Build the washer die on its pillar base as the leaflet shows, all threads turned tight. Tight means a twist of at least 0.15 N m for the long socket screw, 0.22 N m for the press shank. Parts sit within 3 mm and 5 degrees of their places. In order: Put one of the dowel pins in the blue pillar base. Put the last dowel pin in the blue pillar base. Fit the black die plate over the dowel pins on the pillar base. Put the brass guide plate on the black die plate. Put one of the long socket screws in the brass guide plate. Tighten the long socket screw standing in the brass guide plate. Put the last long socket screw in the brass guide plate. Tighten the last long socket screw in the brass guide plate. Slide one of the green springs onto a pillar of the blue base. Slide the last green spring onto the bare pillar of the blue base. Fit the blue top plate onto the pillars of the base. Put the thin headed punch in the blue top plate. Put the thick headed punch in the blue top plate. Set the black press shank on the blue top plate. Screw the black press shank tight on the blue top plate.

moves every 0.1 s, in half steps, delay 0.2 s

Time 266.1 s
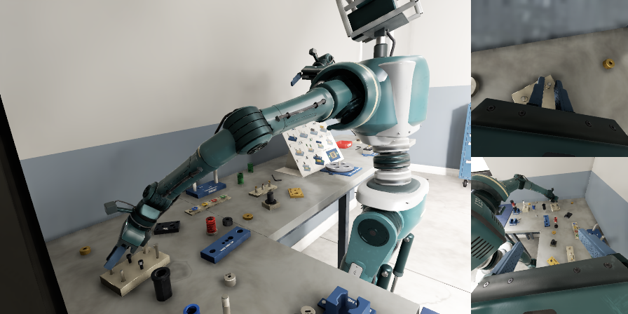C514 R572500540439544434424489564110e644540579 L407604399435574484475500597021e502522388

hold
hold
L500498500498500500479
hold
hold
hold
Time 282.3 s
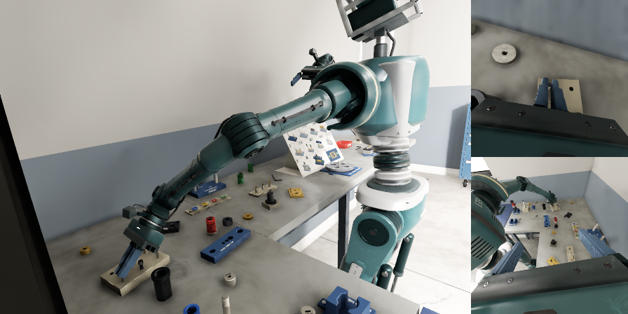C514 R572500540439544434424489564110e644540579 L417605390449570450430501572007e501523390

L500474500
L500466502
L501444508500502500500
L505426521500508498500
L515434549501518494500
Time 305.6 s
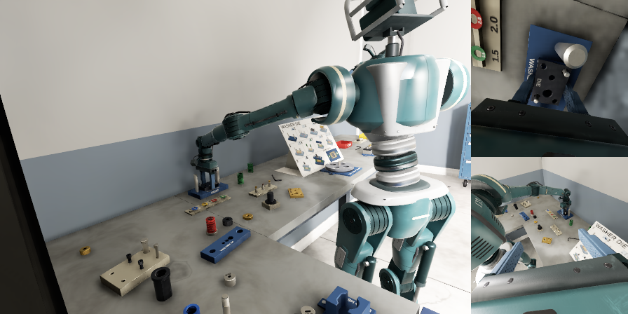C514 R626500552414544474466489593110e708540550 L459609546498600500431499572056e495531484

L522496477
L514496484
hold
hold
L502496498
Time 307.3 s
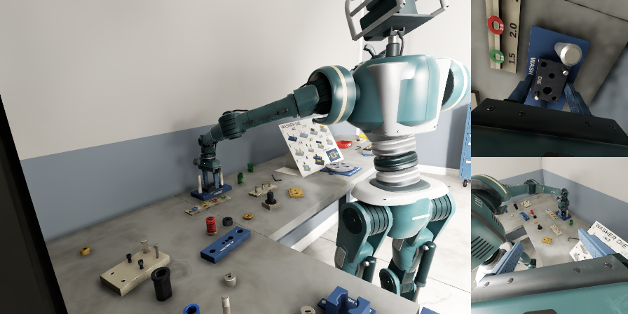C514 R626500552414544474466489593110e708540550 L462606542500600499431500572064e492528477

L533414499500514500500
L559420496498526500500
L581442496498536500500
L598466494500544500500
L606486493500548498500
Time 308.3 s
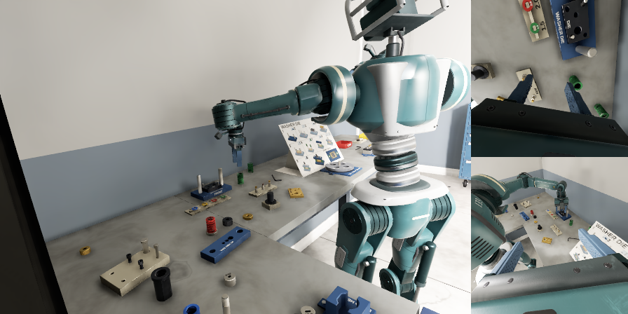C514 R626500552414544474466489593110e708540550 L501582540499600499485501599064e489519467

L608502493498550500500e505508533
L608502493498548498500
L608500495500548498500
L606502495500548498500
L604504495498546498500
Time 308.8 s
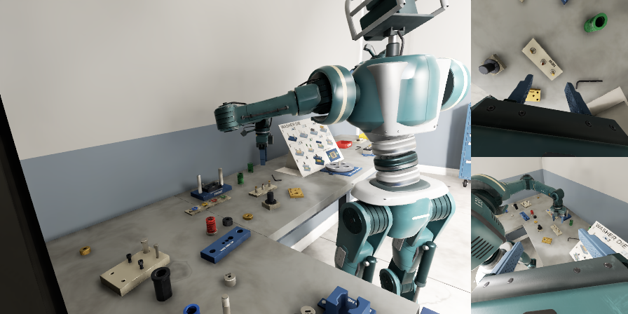C514 R626500552414544474466489593110e708540550 L531582538499600499532501595064e491523476

L596510496498542500500
L567520496500530500500
L537528497500516498500
L514522498500506498500
hold
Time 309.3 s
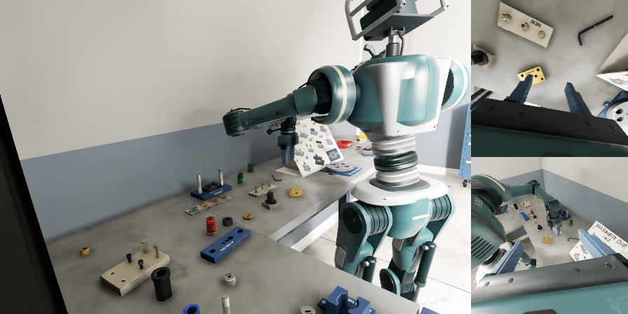C514 R626500552414544474466489593110e708540550 L555586536500600499564501577064e497530489

hold
hold
B501501504
B503502514
B506504527
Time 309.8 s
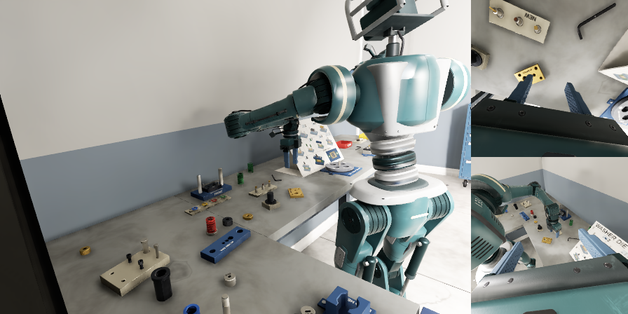C514 R625500552414544473465489593110e708540550 L555587536500600499564501577064e497530489

B509506541
B512509553
B514510562
B515511568
B515511570
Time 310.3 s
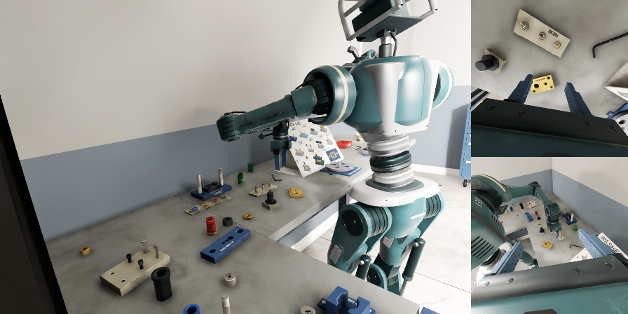C514 R605500556420544459450489586110e686540567 L538587527500600499551500586064e489530471

B515512571
B514511567
B513510560
B511508551
B508506539
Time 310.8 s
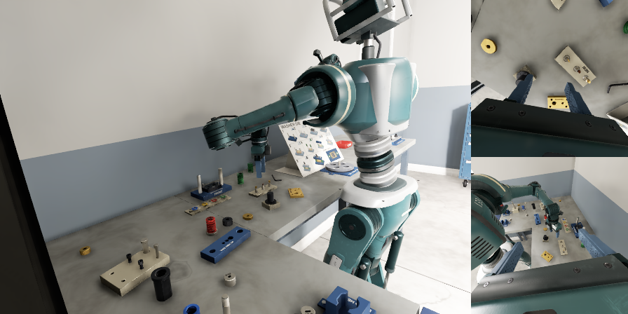C514 R572500553433544440430489570110e648540585 L516588509501600499527500596064e483530441

B506504526
B503501511
hold
hold
hold
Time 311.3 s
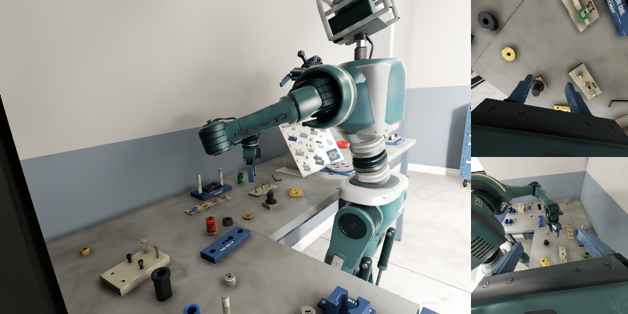C514 R562500551439544435424489564110e635540589 L509588502501600499518500598064e482530432

L498500500
hold
hold
L521506507500518500508
L544512516500540500500
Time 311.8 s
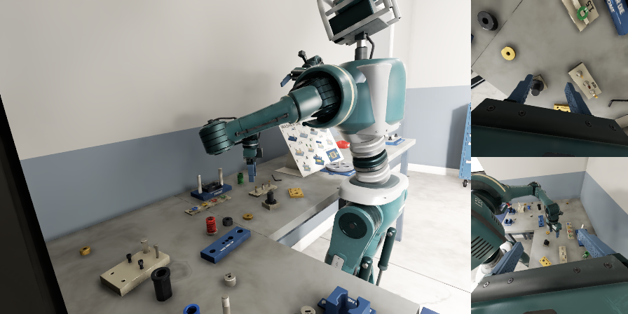C514 R563500551438544435424489564110e635540589 L510587502501600499518501598064e482530432

L565518524500558500500
L581522530500574500500
L588524533500580500500
L592526535500582498500
L592526535500584498500
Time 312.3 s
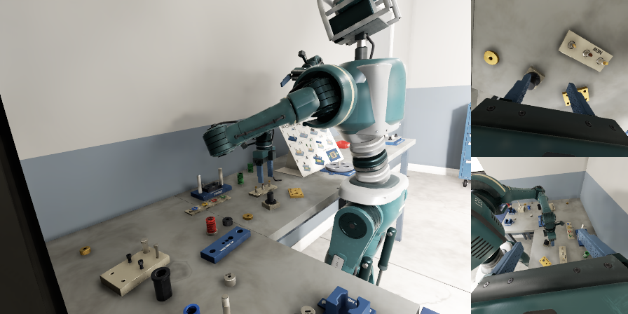C514 R563500551438544435424489564110e635540589 L528593508500600499570500571072e484536448

L590524533502582500500e528514587
L587528531502578500500e532510583
L575532529500570498500
L552534520500548498500
L527532510502524498500
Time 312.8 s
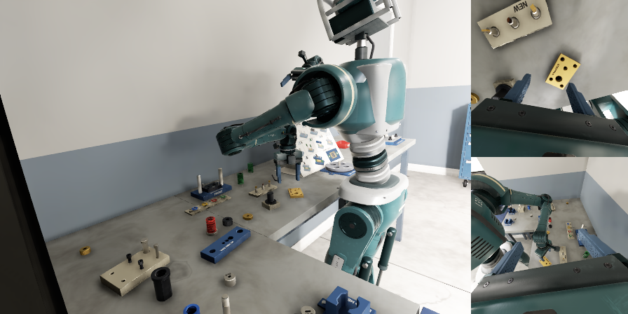C514 R563500551438544435424489564110e635540589 L552601517501600499600500503072e493541471

L510520503
hold
hold
hold
hold
L500516498
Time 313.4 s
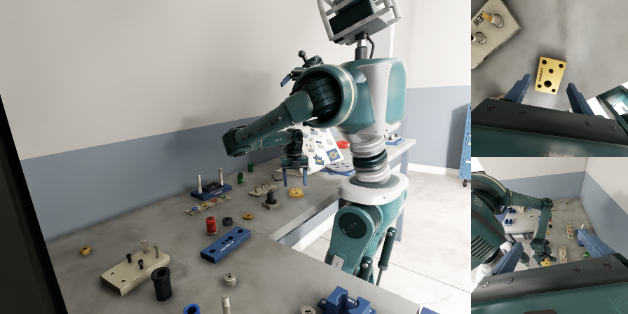C514 R563500551438544435424489564110e635540589 L556605519501600500600499492072e495543473

L500530498500500502500
L500532498
L500528500
L500524500
L500518500
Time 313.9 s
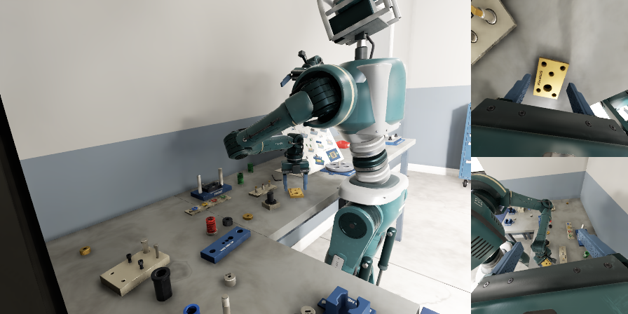C514 R563500551438544435424489564110e635540589 L556612518500600500600500492072e497546473

L500510500
hold
hold
L500500500500498500460
L500500500500498500460
L500500500500500500460
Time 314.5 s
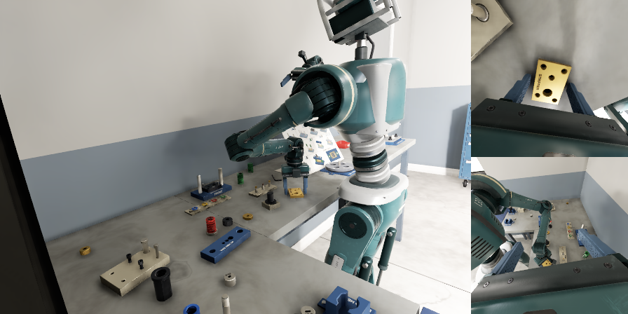C514 R563500551438544435424489564110e635540589 L556614518500600500600500493072e497547472

L500500500500500500460
L500500500500500500460
L500500500500500500490
L500500500500500500490
L500500500500500500490
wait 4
L500496500
L500492500
L500484500
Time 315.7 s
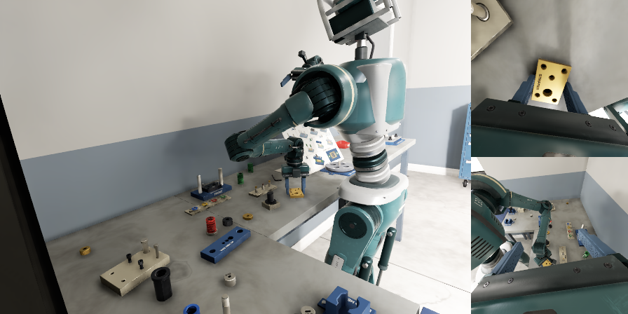C514 R563500551438544435424489564110e635540589 L556614518500600500600500493056e497547472

L500474500
L498448502
L493418503500496500500
L481406505500484500500
L462408509500472500500
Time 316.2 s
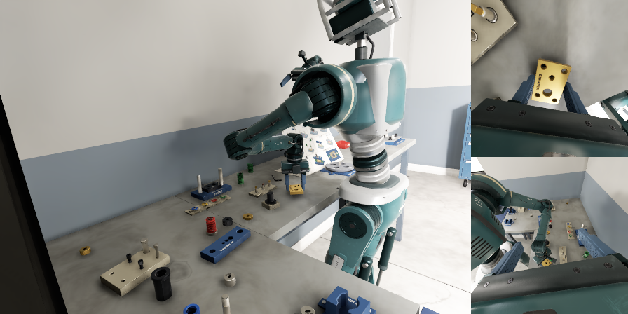C514 R563500551438544435424489564110e635540589 L556605518500600500600500494056e495542473

L437426513500456500500
L419444519500442500500
L408462523500432500500
L402472524500428500500
L402478524500428500500
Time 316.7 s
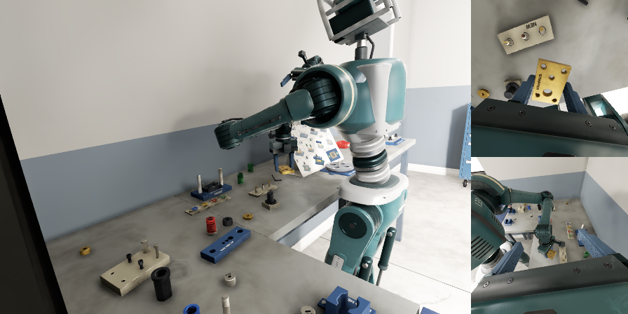C514 R563500551438544435424489564110e635540589 L540585522501600500594499533056e488534466

L400476524500428500500e486480474
L402476522500428500500e488478482
L402476524500428502500
L402476524500428502500
L402476524500428500500
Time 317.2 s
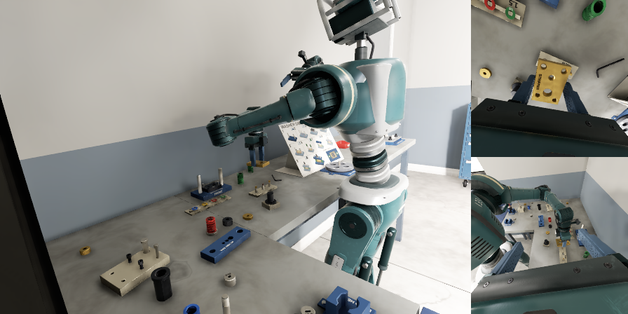C514 R563500551438544435424489564110e635540589 L512579529501600500550500587056e484529459

L402476522500430500500
L402476522500428502500
L402476524500428502500
L404482524500428502500
L410504521500434502500
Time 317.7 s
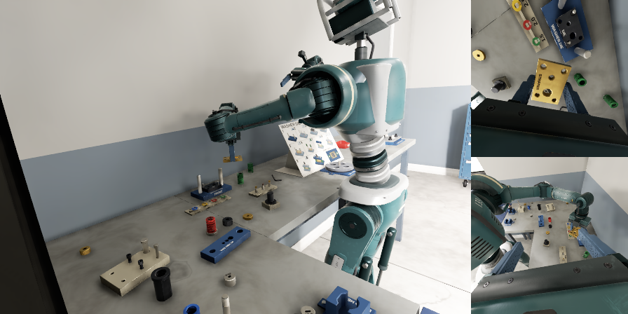C514 R563500551438544435424489564110e635540589 L484573536501600499482501598056e484525462

L420528521500442502500
L443554516502458500500
L468572510502476500500
L483578504500488502500
L493576503
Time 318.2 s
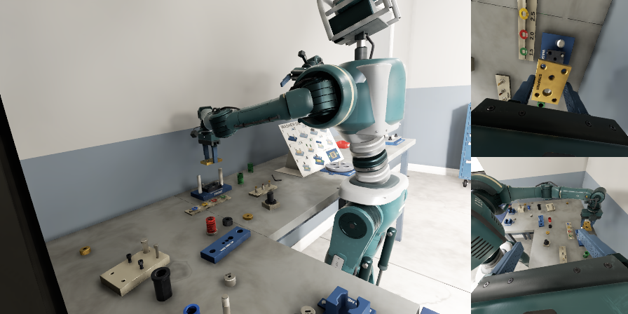C514 R563500551438544435424489564110e635540589 L463581541501600500434501575056e487527470

L500558502500500502500
L502540500
L502522500
L502512500
hold
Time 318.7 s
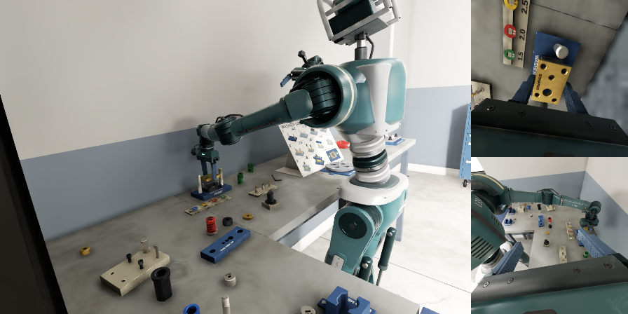C514 R563500551438544435424489564110e635540589 L462597542500600500431500572056e490533473

hold
hold
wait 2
L500502502
L497508504
L499510504
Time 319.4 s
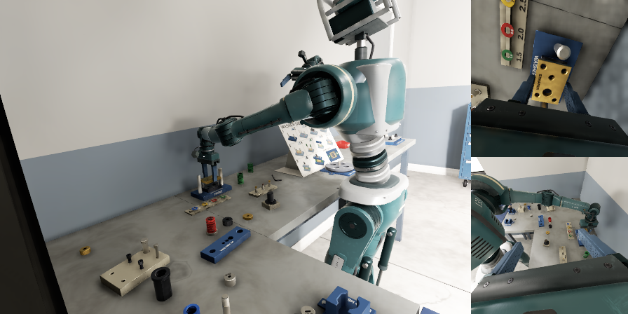C514 R563500551438544435424489564110e635540589 L462599542500600500431500573056e491533473

L500508502
L500506500
L500508500
L502514500
L500520500
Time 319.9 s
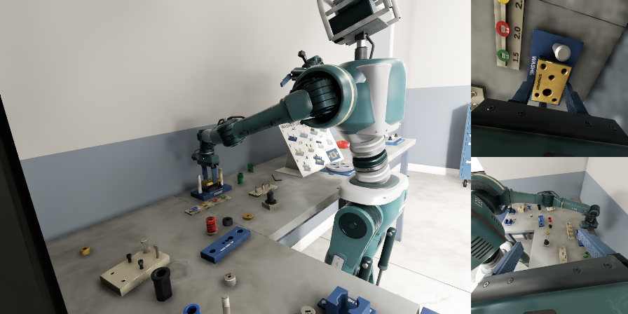C514 R563500551438544435424489564110e635540589 L461602542500600500431500573056e492534475

L498520500
L500508500
hold
hold
hold
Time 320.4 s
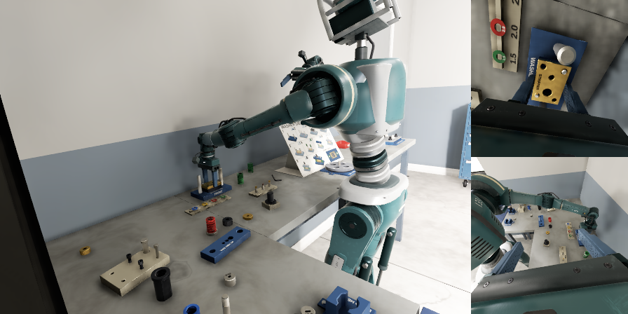C514 R563500551438544435424489564110e635540589 L462605542500600500431500573056e493536476

hold
L498500502500500500510
L498500502500500500508
L500500500
hold
hold
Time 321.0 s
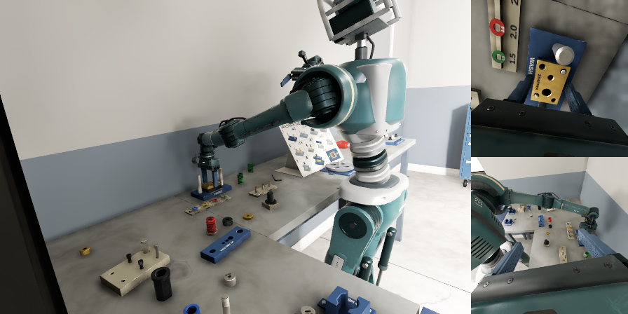C514 R563500551438544435424489564110e635540589 L461605542500600500431500573064e493535476

hold
L500496500
L500490500
L500482500
L500474500500500500462
L499448496
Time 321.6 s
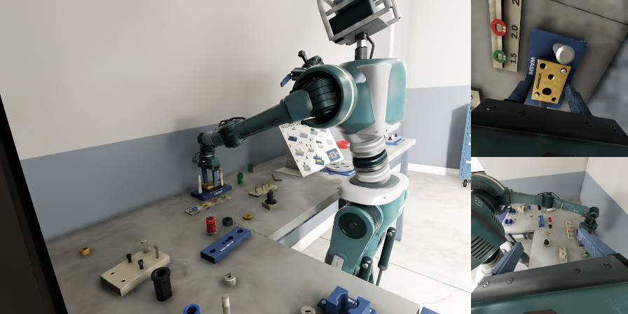C514 R563500551438544435424489564110e635540589 L461604542500600500431500573064e492535475

L496422487500498500500
L491414462500496500500
L485428435500496500500
L478452414500494498500
L476478400500492498500
